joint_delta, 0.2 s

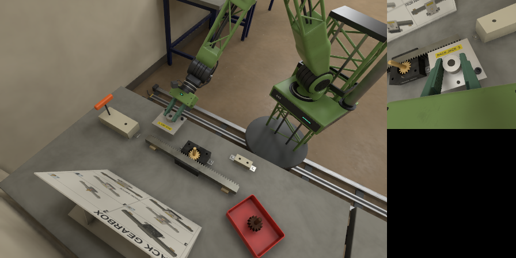R joints 17 33 122 129 37 23, 869 -130 89, 79 24 -56, 30 -96 0, 35. Torso joints 537. Base. Camera 1103 368 763, -35 -48 -81, -84 55 4

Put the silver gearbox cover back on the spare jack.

R492474493475478540490 B500500500
